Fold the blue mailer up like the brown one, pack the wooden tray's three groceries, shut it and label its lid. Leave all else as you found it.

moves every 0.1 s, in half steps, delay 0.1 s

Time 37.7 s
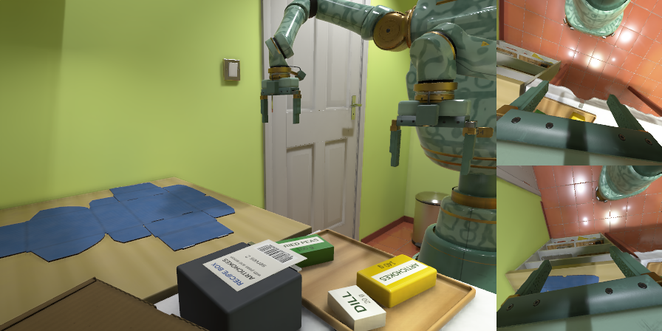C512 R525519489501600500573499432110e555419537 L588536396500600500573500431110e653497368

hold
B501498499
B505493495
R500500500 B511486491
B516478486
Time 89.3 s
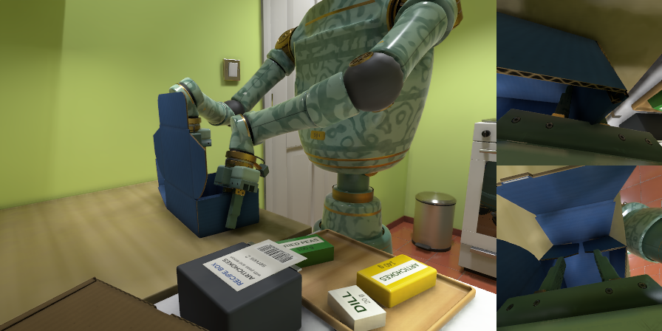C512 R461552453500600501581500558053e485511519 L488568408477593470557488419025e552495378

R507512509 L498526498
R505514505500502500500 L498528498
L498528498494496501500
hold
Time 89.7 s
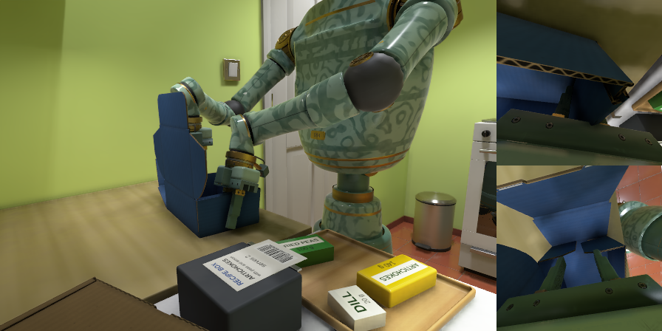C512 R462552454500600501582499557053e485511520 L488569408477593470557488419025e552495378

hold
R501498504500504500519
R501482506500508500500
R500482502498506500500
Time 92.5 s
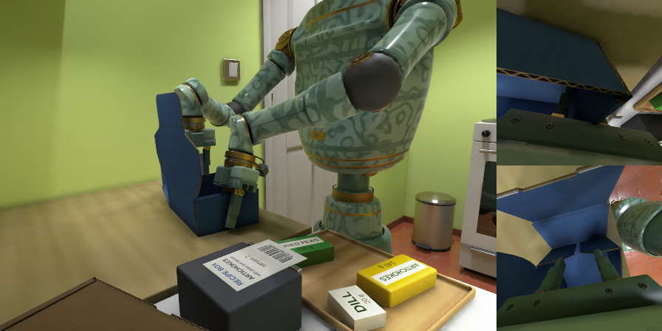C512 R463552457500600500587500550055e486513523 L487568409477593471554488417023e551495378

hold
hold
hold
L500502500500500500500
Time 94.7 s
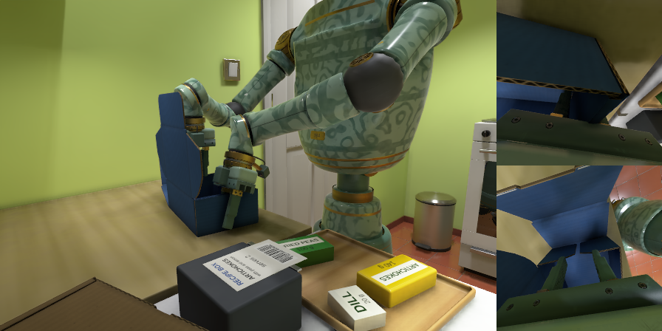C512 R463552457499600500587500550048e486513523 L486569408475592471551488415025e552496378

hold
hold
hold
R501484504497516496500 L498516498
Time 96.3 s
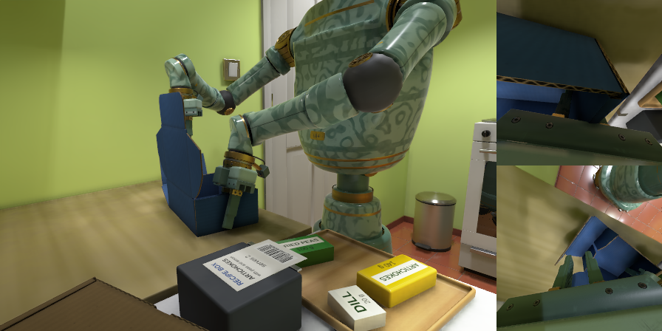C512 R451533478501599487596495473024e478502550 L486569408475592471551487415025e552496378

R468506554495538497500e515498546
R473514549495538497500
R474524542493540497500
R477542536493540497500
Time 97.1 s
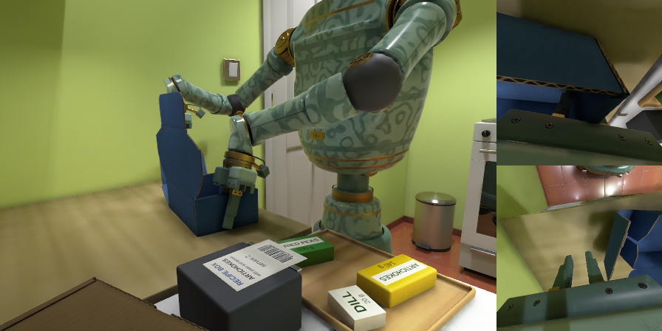C512 R441547495497598479566487426024e489509561 L486569408475592471551487415025e552496378

R500556500489534496500
R509524482480518489500
R517494465471504484524
R527480451467498483500
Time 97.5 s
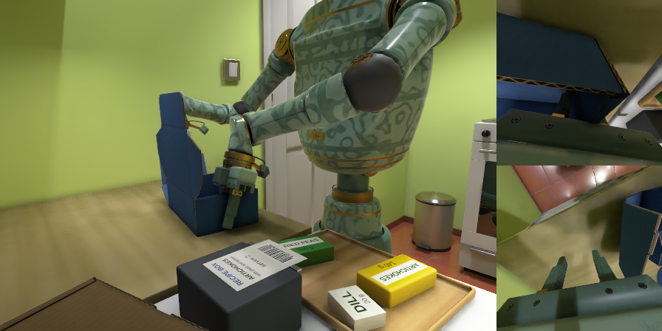C512 R442556493498595469550474417062e493513561 L486569408475592471551487415025e552496378

R532482446465496481500
R535488440465494481500
R537496436467496481500e518526473
R539506427471496484500e523532462
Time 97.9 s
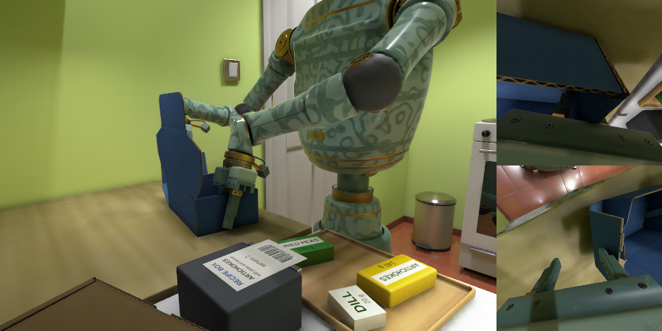C512 R449552482511584447547448428072e496516558 L486569408475592471551487415025e552496378

R543512423478498487500e524532458
R540514429487498492500e518526461
R533510440e513518466
R527496451e506512473
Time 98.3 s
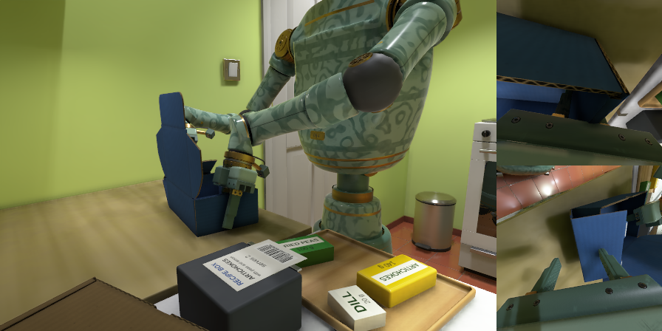C512 R458554467519574436543435437072e500522550 L486569408475592471551487415025e552496378

R524484456502500502500
R520484460513502506500
R518490461524502512500
R517496465529502516500
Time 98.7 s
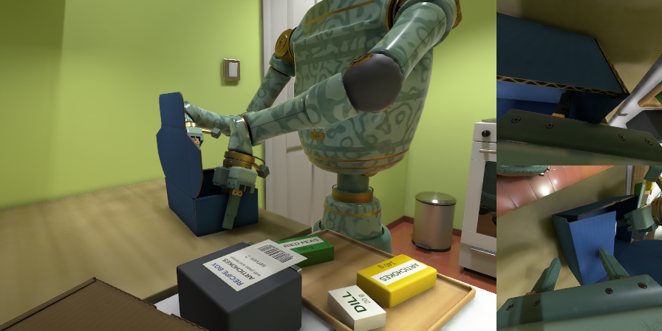C512 R463551458516579440544440433072e498522545 L486569408475592471551487415025e552496378

R515500467531504518500
R509508478533504519500
R502516488533504519484
R499522494533504519500
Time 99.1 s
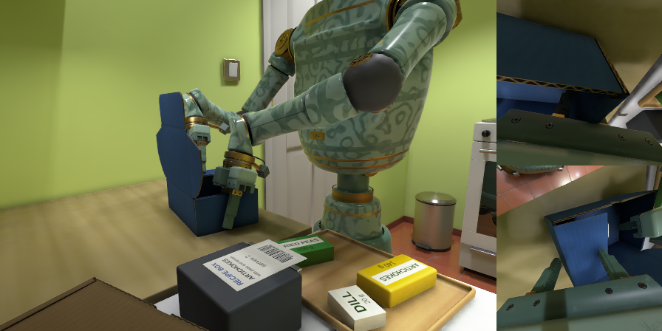C512 R466552452503592460550464421072e494520536 L486569408475592471551487415025e552496378

R497524496533504517500
R499532496531504516500
R496538499527502516492
R488538502517502522500
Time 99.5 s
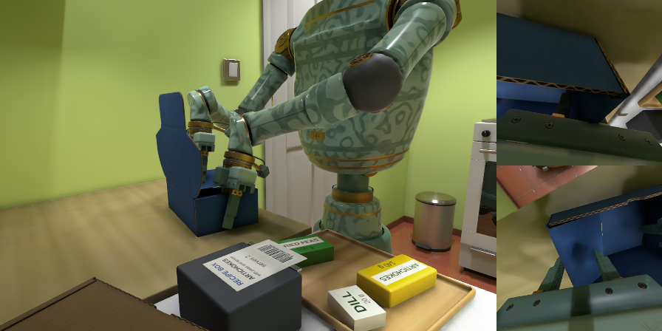C512 R465557453489598484550492414050e492519528 L486568408475592471551487415025e552496378

R482536503506502527486
R473534508499502531500
R475536508498500529485
R477530512503502522500
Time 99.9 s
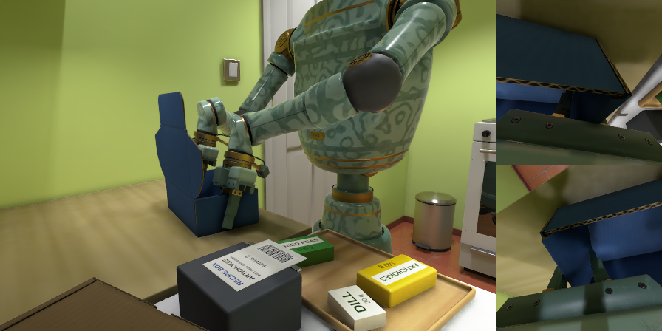C512 R461563454469594489549506413028e494520530 L486568408475592471551487415025e551496378

R487530506508502513494
R491520505
R496518503504502501490
R496516501504502501490
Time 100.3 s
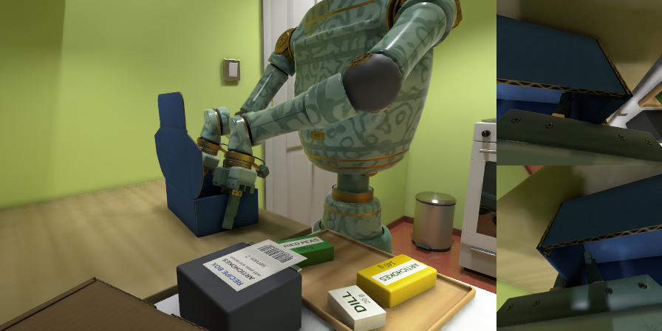C512 R459566455462592491548511413018e495521531 L486569408475592471551487415025e551496378

hold
hold
hold
R498514498504504501490
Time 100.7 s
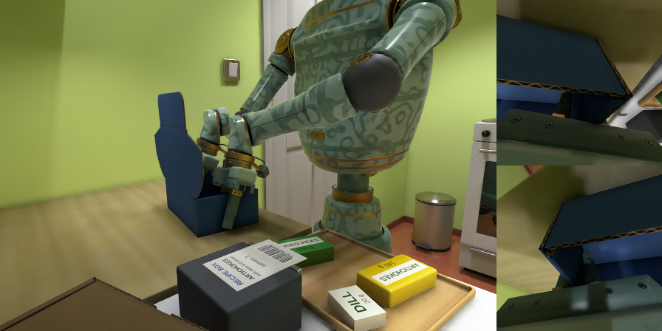C512 R458566455462592490549511413016e495521531 L486569408475592471551487415025e551496378

R498516498504504501508
R498524500507504503497 L498514498
R497530505509504505500
R498530502
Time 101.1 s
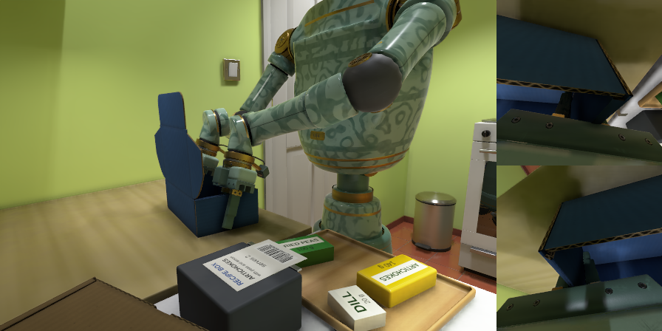C512 R458567455463592489549510413016e495521532 L486569408475592471551487415025e551496378

R498532502
R498532502507504503508
R498532502
R498530502507504503508
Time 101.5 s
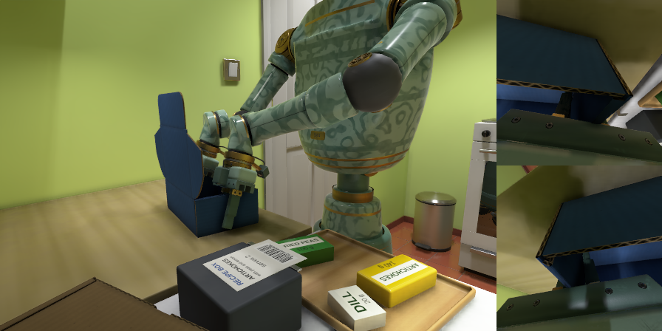C512 R458568456462592490549511413017e495521531 L486569408475592471551487415025e551496379

R500530500504504501510
R500530500502502502507
R498528498
hold
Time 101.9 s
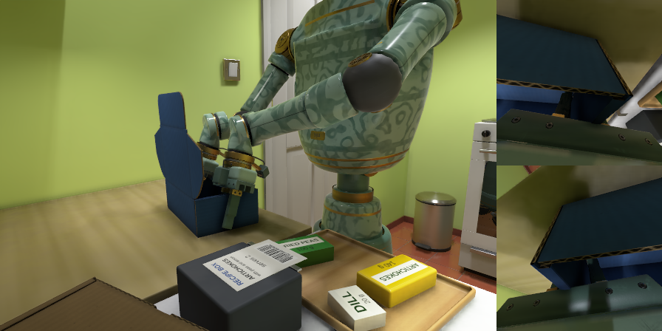C512 R458569456463592492549512413025e495521530 L486569408475592471551487415025e551496378

hold
hold
hold
R499514496487500496483 L492504503509502509483
R500502488476498489500 L488494502521504515500e526492470
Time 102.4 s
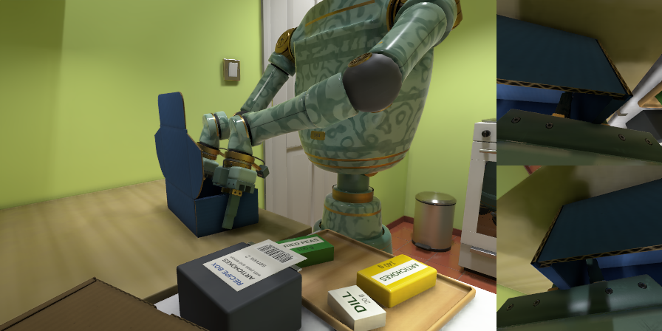C512 R458569456464593491549511413025e495521531 L486569408475593472551488415025e552496377

R492500473481496495500 L485494484516504514500
R488502451 L484494462503498508496
R487504441498496502500 L486496450498496502500
R487504439 L486498448498496502500
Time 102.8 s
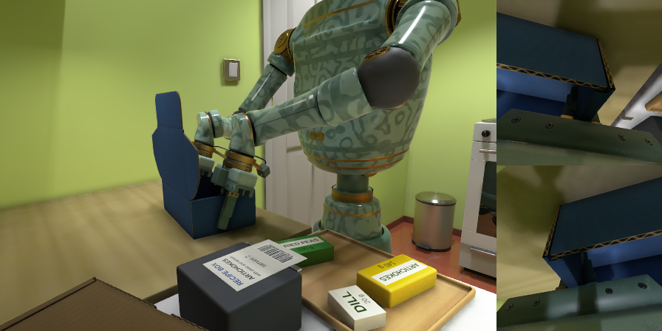C512 R457568449469593481551500414010e493519528 L484568403468593481551500414009e557493372

R485504442498498500497 L486498450498496502500
R487504443498498500516 L487496453500496502517
R492504463498498500500 L492498471
L496500486
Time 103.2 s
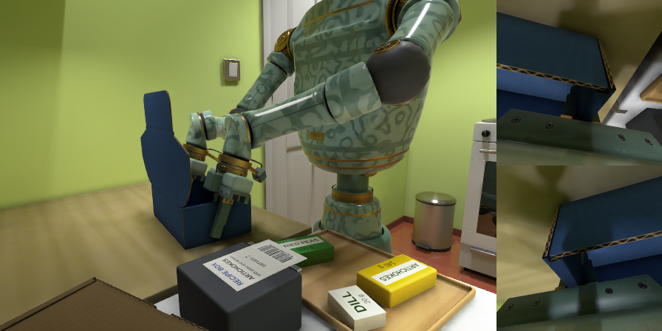C512 R454568438469593480553500415025e492517517 L481567393469593481552500415026e558492370

hold
hold
hold
R507460505 L507456503
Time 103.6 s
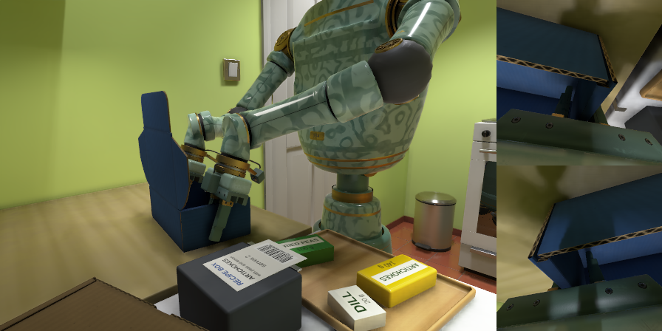C512 R453568437469593480553500415025e492517517 L481567392468593481553500415026e558492370

R512414510500500500503 L511412506e504456473
R512388512 L515390508e505442469
R510394515500498500500 L521398503500500498540
R501418520500488498500 L542422481501504496540
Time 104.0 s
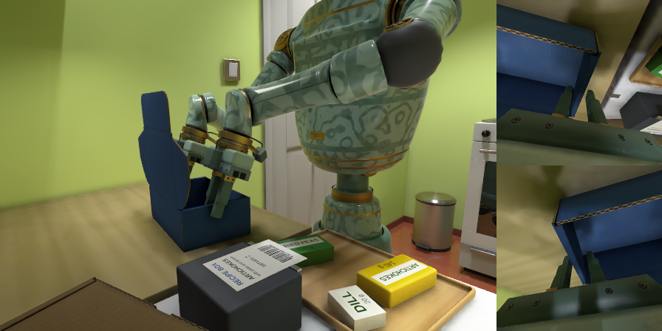C512 R455551438468593480554500416028e490515518 L483550394468593480553500415027e560482364

R494442527500474498500 L564450458503510491534
R489458534500466500500 L583476445504514489500
R485466537500462500500 L592492441506514487500
R483470537502460500500 L595510447506514487500
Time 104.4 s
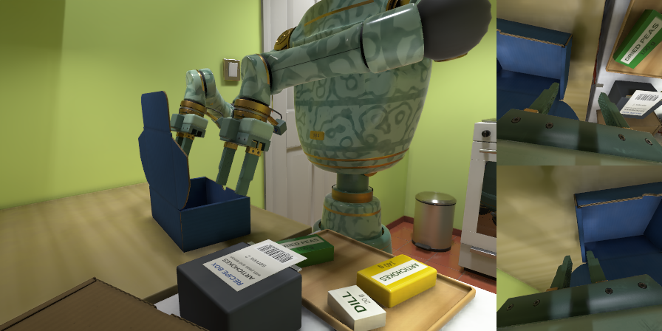C512 R454539444473593474568499427028e486513526 L497541385472595485546499411075e576476355

R483470537502460500500 L596524455506514487500
R483470537500460500500 L596536463506514487500
R483470537500460500500 L591540472504514489500
R485472535500460500500 L558526485503508493500
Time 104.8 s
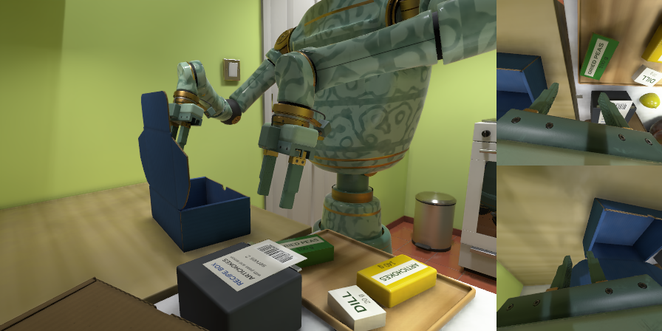C512 R450533452482593467587500450028e481508535 L517547376479597491537500407075e594475351

R484474531502460500500 L523510494
R482474525502460500500
R480474517502462500522
R479472511500462500500
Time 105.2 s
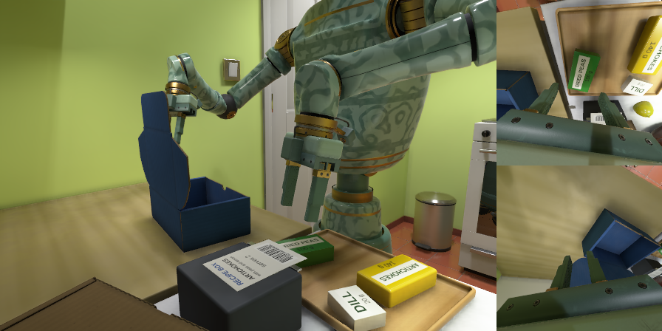C512 R447528458492593464597500477028e478503539 L522549375480598493534500406075e596475351

R477470508500460500500
R474470500500460500500
R471470492502460500500
R469470482502460500500
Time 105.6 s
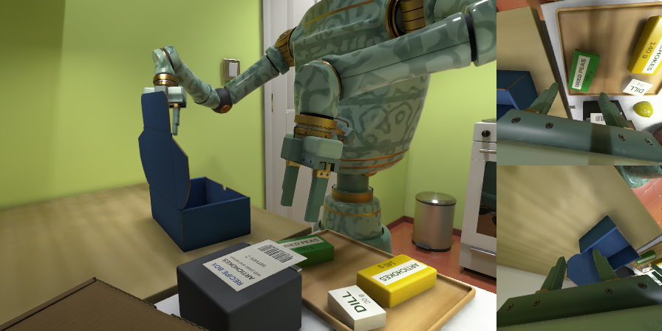C512 R441521458503593463600499506050e473497536 L522549375481598493535500406075e596475351

R468472477500462500500e481468444 L500500500
R467472473500462500500e484466438
R467472473500460500500
R467472473500460502500
